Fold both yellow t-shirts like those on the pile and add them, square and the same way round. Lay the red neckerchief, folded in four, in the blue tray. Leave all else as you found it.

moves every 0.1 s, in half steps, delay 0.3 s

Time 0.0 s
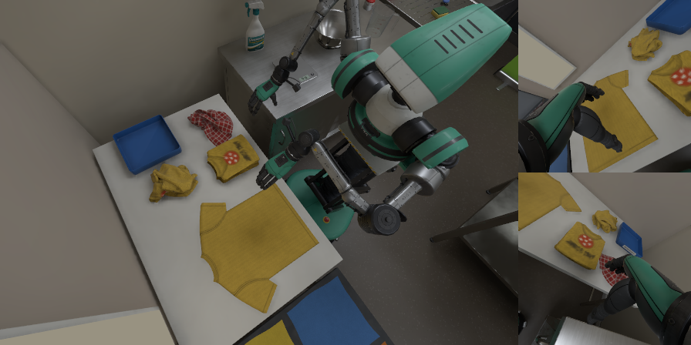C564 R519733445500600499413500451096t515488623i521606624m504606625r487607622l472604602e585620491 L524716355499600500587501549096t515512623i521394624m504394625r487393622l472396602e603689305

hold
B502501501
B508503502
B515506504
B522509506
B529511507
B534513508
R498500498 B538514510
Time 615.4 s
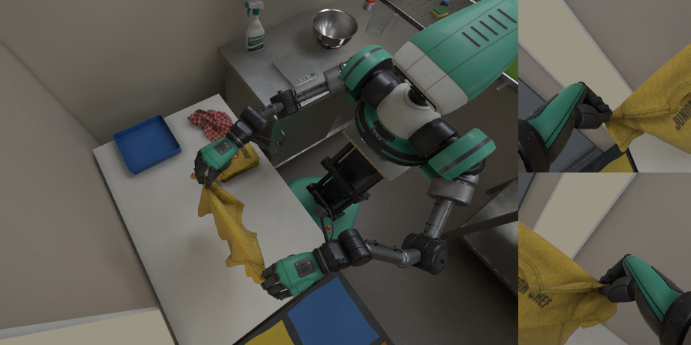C564 R474671323463584461441446440000t512542624i521551626m501551626r487547622l472549609e536693418 L513668263449583480578555530000t511457624i521452625m502449626r488453622l473451610e630687280

R486472492498504502500 L488472490
R490480496 L492480494
R496490498 L496488498500498502500
hold
hold
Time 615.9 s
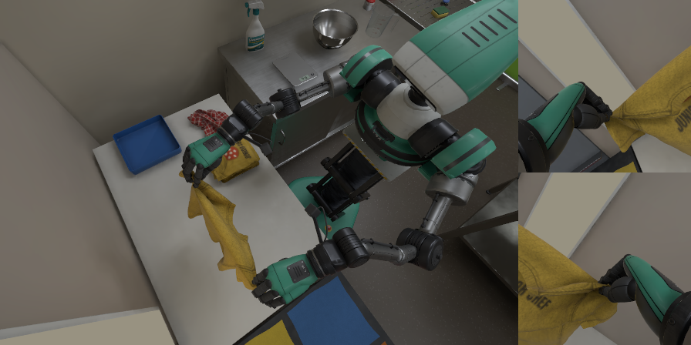C564 R468661319460583462439445443000t512542624i521551626m501551626r487547622l472549609e534684412 L508658259448582477575557533000t511457624i521452625m502449626r488453622l473451610e622679283

hold
hold
hold
hold
hold
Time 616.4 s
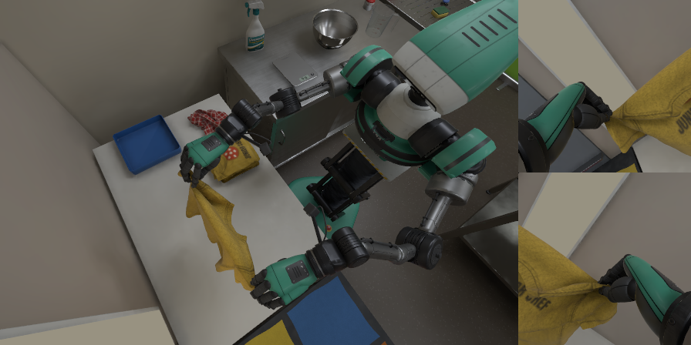C564 R468660319460583461439444443000t512542624i521551626m501551626r487547622l472549609e534683411 L508657259448582477575557534000t511457624i521452625m502449626r488453622l473451610e622679283

hold
hold
hold
hold
hold
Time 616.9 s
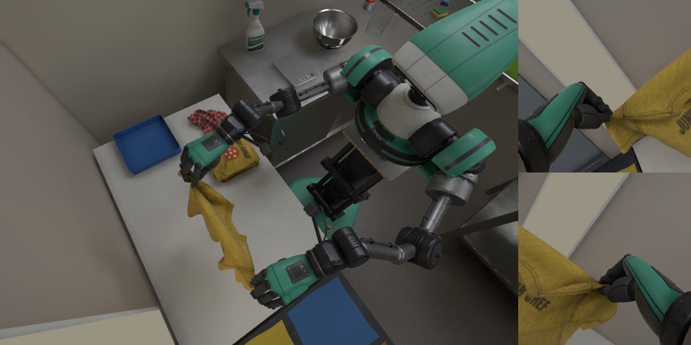C564 R468660319460583461439444443000t512542624i521551626m501551626r487547622l472549609e534683411 L508657259447582477575557534000t511457624i521452625m502449626r488453622l473451610e622679283

hold
hold
hold
hold
hold
hold
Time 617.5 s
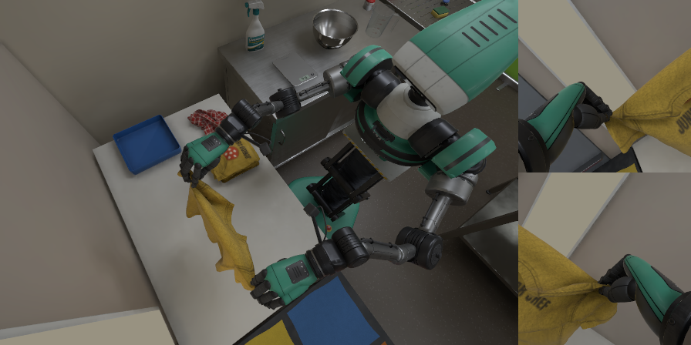C564 R468660319460583461439444443000t512542624i521551626m501551626r487547622l472549609e534683411 L508657259448582477575557534000t511457624i521452625m502449626r488453622l473451610e622679283

hold
hold
R496510500 L498510498
R494522498 L496522496
R494536496 L494538496
R494544494 L494546494
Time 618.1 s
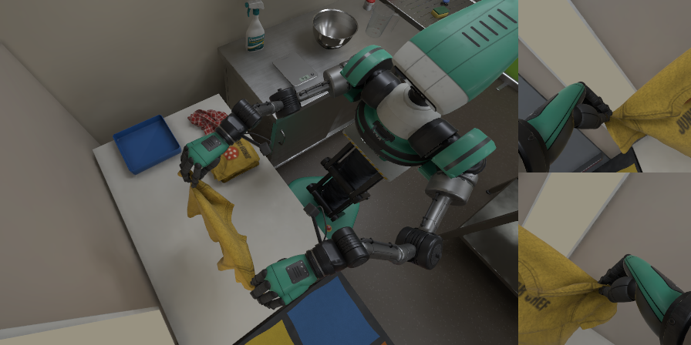C564 R468660319460583461439444443000t512542624i521551626m501551626r487547622l472549609e535684411 L507657259447582477575557534000t511457624i521452625m502449626r488453622l473451610e622680283

R494550494 L494550496
R496550496 L496548496500502500500
R498548498 L498546500
R500546500 L500546500
R500544500 L500546500
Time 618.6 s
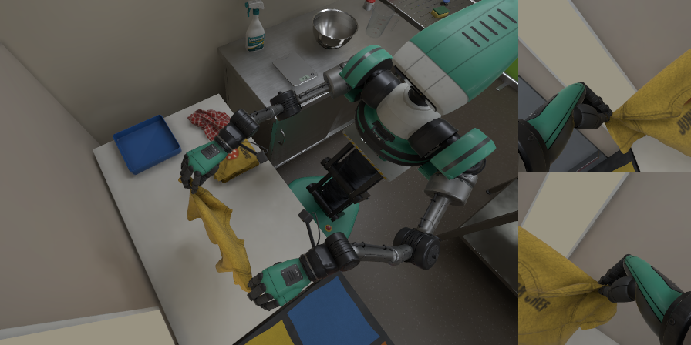C564 R466671317460583461439444443000t512542624i521551626m501551626r487547622l472549609e536690413 L506668258447582477575557534000t511457624i521452625m502449626r488453622l473451610e623685283

R500546502498498502500 L500544500498500500500
R504544504 L504544504e516518497
R510542508 L510544508
R516540511 L518540509
R522542513 L525540515500500502500
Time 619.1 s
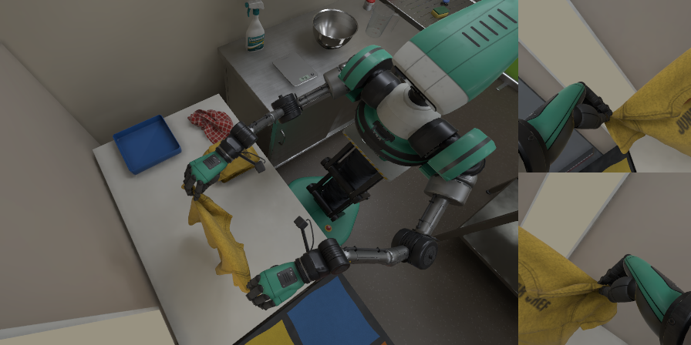C564 R466683317460582460440443443000t512542624i521551626m501551626r487547622l472549609e538697416 L505680257447582477575557533000t511457624i521452625m502449626r488453622l473451610e627691284

R529540517e511532532 L529540517
R531538519498500500500 L531540519
R531538521 L531538519
R531538521500500502500 L531536519498500502500
R531536519500500502500 L529534519
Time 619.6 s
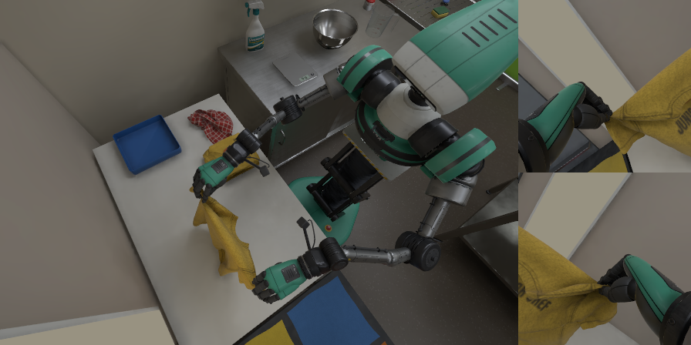C564 R470693320459582460440443444000t512542624i521551626m501551626r487547622l472549609e541704421 L510690260446581477574558533000t511457624i521452625m502449626r488453622l473451610e633698283

R529534517 L529534517
R529534519 L531534517
R531534519500500500500 L531534519
R531532521498500502500 L531534521500500502500
R531532521 L533532521
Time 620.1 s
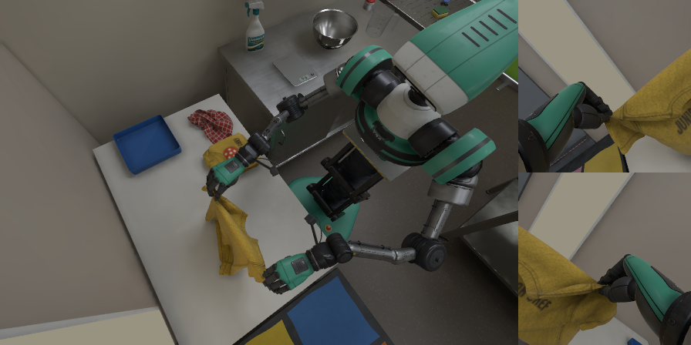C564 R479704326458581459441442445000t512542624i521551626m501551626r487547622l472549609e547714431 L518701266445580476574560532000t511457624i521452625m502449626r488453622l473451610e644706284

R533532521 L535532521
R535530521 L533530521498500500500
R535530521 L533530521
R533530521498500502500 L533530521500500502500
R533530523 L535528521500500502500e540510505
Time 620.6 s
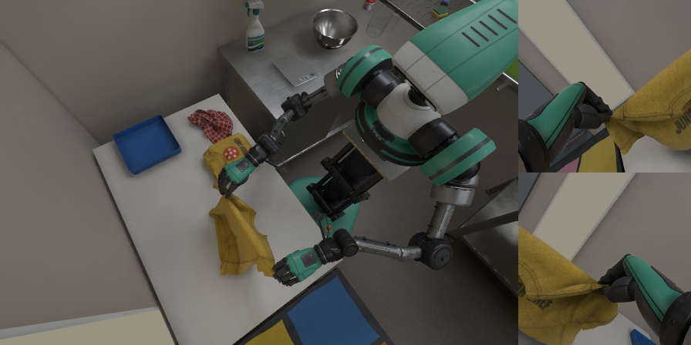C564 R487712332457580459441440446000t512542624i521551626m501551626r487547622l472549609e553721439 L527710271445580476573560532000t511457624i521452625m502450626r488453622l473451610e654711286

R535528523 L535528521e540506505
R535526523 L535528523498500502500
R535526521498500502500 L535526523
R535528523 L535526523500500502500
R535526523498500502500 L535524523498500502500
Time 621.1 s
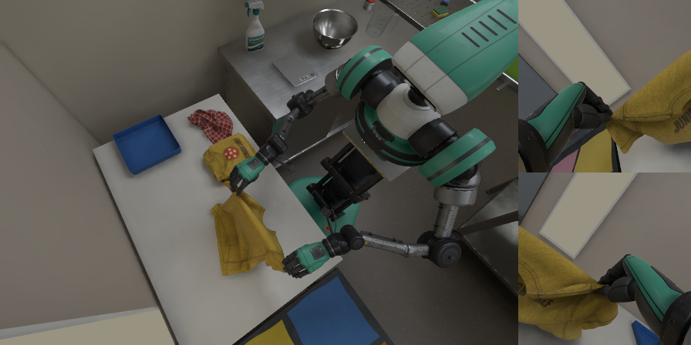C564 R496720338456579458441439446000t512542624i521551626m501551626r487547622l472549609e561725447 L535717277444579475572562532000t511457624i521452625m502450626r488453622l473451610e665714289

R535524523498500502500 L537526523498500502500
R537524523498500502500e533508533 L537524521498500504500
R539524523498500502500 L537524523
R539524523498500502500 L537524525500500502500
R537522523498500502500 L537522525498500502500
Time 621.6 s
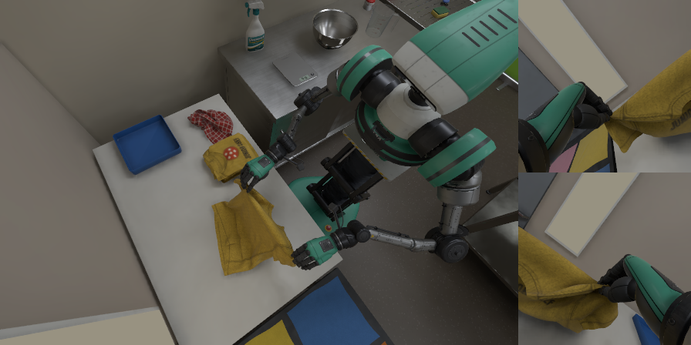C564 R505727344455578456443437448000t512542624i521551626m501551626r487547622l472549609e571729455 L545724283442577474571564531000t511457624i521452625m502450626r488453622l473451610e676718293

R537520523498500502500 L537522523498498504500
R535518523498500502500 L535520521
R529516519 L531516519500500502500
R522512513 L523512515e524496509
R514510510500500502500 L514508510
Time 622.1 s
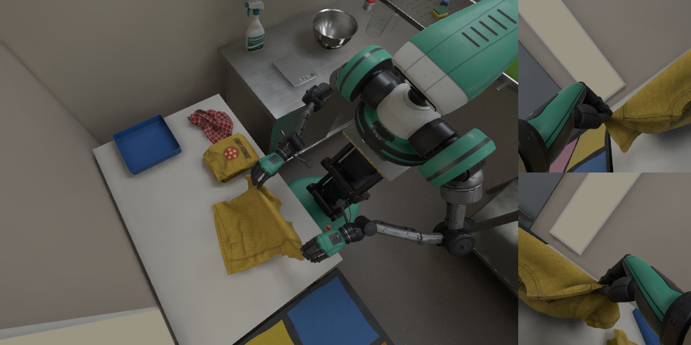C564 R514733350453576455444435449000t512542625i521551626m501551626r487547622l472549609e583730463 L554730289439575473568566530000t511457624i521452625m502450626r488453622l473451610e686720301

R508504506 L508506504
hold
hold
hold
hold
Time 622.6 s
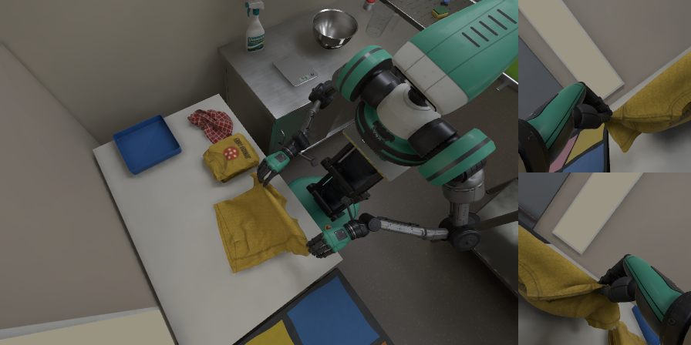C564 R519735354452575455445434449000t512542625i521551626m501551626r487547622l472549609e587731465 L559733292439574473568567530000t511457624i521452625m502450626r488453622l473451610e690719302

hold
hold
L500498500
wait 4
B495500500
B482500500
B466500501
L512494508498500502500 B456500501
B456500501
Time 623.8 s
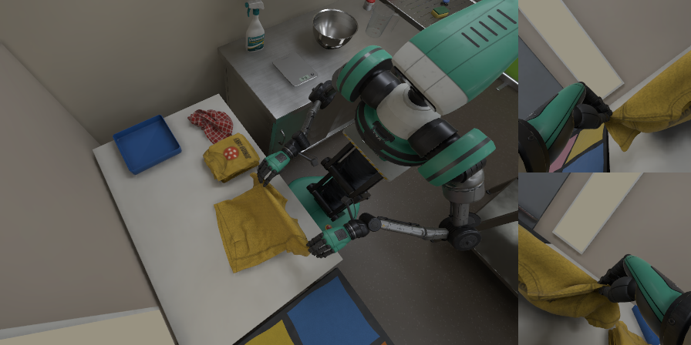C564 R519736354452575455445434449000t512542625i521551626m501551626r487547622l472549609e588731466 L559733292439575473568566530000t511457624i521452625m502450626r488453622l473451610e690719303

B464500500
L492502494 B480500500
hold
hold
R492504496500500498500
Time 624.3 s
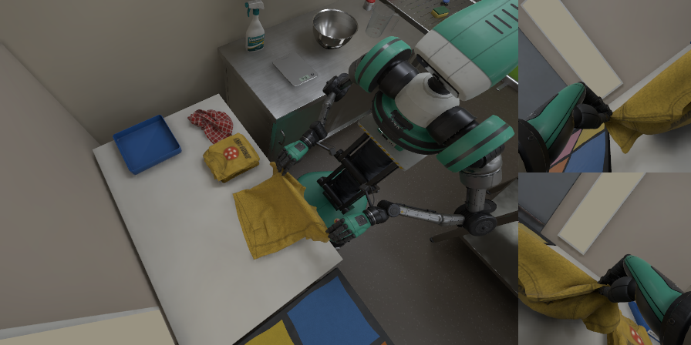C564 R539734366451575454445433449000t512542625i521551626m501551626r487547622l472549609e606731477 L579732305438574472567568530000t511457624i521452625m502450626r488453622l473451610e709720315

hold
R508494506
hold
hold
hold
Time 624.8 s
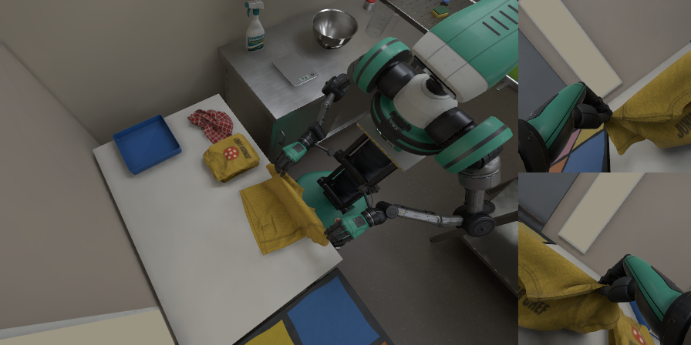C564 R537735365452575454445434449000t512542625i521551626m501551626r487547622l472549609e605731477 L577732304439574473568567530000t511457624i521452625m502450626r488453622l473451610e708720314

hold
hold
hold
hold
hold
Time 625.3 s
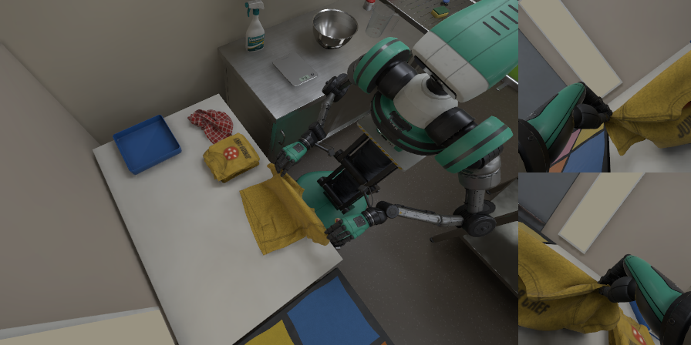C564 R537735365452575455445434449000t512542625i521551626m501551626r487547622l472549609e605731477 L577733303439574473568567530000t511457624i521452625m502450626r488453622l473451610e708720314

hold
hold
hold
hold
hold
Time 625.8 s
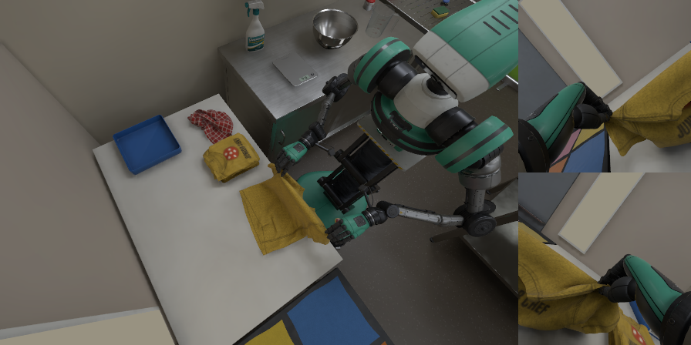C564 R537735365452575454445434449000t512542625i521551626m501551626r487547622l472549609e605731477 L577733304439574473568567530000t511457624i521452625m502450626r488453622l473451610e708720314

R504504504 L504504504
R508510508498500502500 L508510508498500502500
R514516514 L514516514498500504500
R519520517498500502500 L519520515498500504500
R521522517498500504500 L519522517498500504500
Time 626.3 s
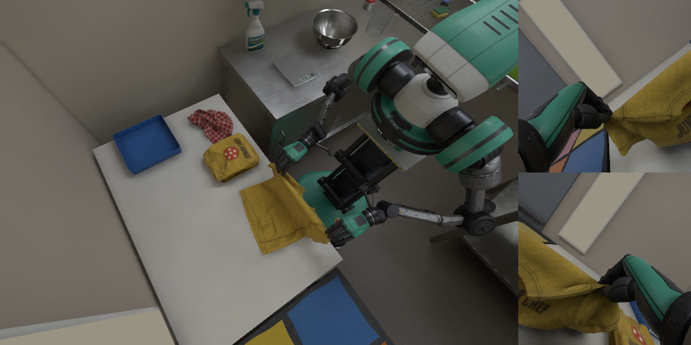C564 R538736366452575454445434449000t512542625i521551626m501551626r487547622l472549609e606731477 L578734304439574473568567530000t511457624i521452625m502450626r488453622l473451610e709720315

R521524515496500504500 L519522515498500504500
R521524515 L519524515
R521524515498500502500 L519524515498500504500
R519524515498502502500 L518524513
R519526515498502502500 L518526513498498504500
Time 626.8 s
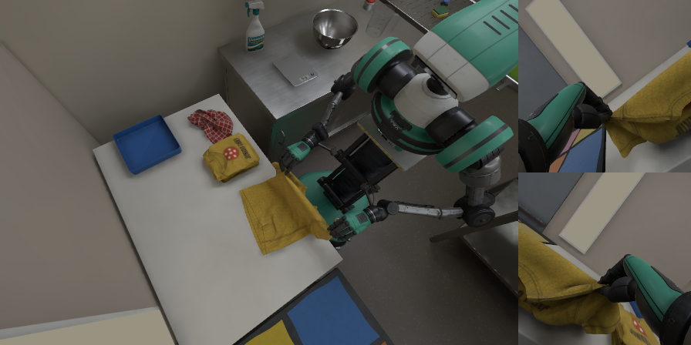C564 R543742370450573453447431451000t512542625i521551626m501551626r487547622l472549609e618730481 L582740309436572472566570529000t511457624i521452625m502450626r488453622l473451610e715723325

R518526513496500504500 L516526513498498504500
R518526513 L518526513498500506500
R519526515498500502500 L520526513
R521526515496500504500 L521526515498500504500e510506576
R521528515 L521526515498500504500e501506596
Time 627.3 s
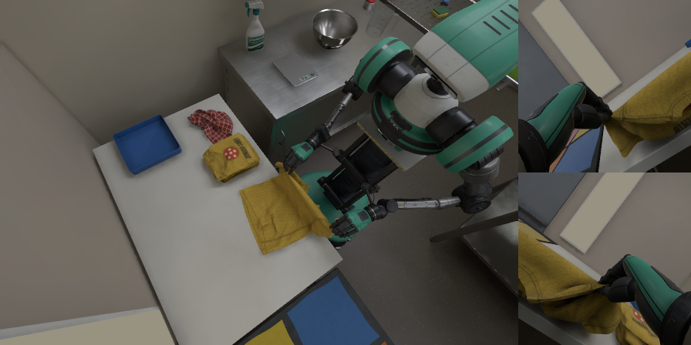C564 R548749374448570451448429452000t512542625i521551626m501551626r487547622l472549609e632730479 L587746312433568470563573528000t511457624i521452625m502450626r488453622l473451610e719726341

R520528513496500502500 L520528513498500504500
R516528511496500504500 L516530511498500504500
R512530510 L514532510498500504500e446498636
R506530506498500502500 L510532506500500504500
R504530502496500502500 L504530502500498504500
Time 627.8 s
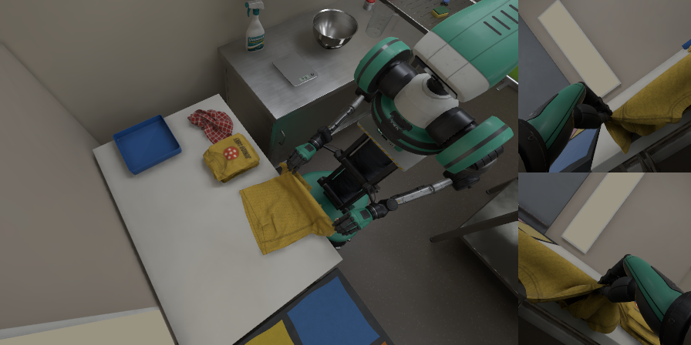C564 R553755378447567449450426454000t512542625i521551626m501551626r487547622l472549609e645728475 L592753316431566469560575526000t511457624i521452625m502450626r488453622l473451610e719727362

R502532500496500504500 L502532500498498504500e471500529
R500534500 L500532500498500504500
R498530502498502502500e501504480 L500530498
R498526502498502502500 L500528500500500502500e484506505
R498520502 L500522500e492504500
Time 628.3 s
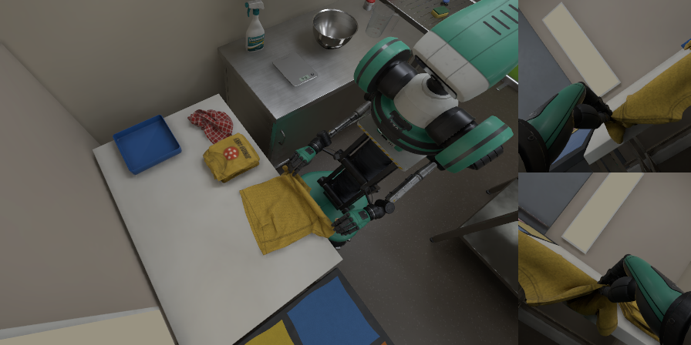C564 R555765379445564447453423456000t512542625i521551626m501551626r487547622l472549609e654727464 L594762317429563468557578525000t511457624i521452625m502450626r488453622l473451610e706727385

R500514500 L500514500500500502500e496504498
R500508500 Le498502498
hold
L500500500
R500498500
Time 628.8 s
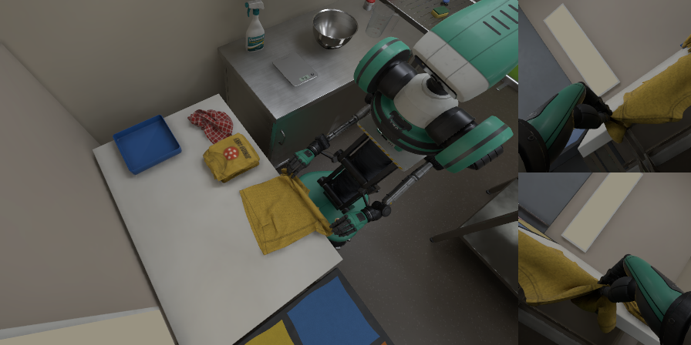C564 R555770379444563447453423457000t512542625i521551626m501551626r487547622l472549609e655728461 L594767317428562468556579525000t511457624i521452625m502450626r488453622l473451610e704728385

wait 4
R500500500
hold
R496500498e488504508 L498500496
R492502494 L494502492500500498500e507506480
R486504492502500498500 L488504488500500496500e511510468
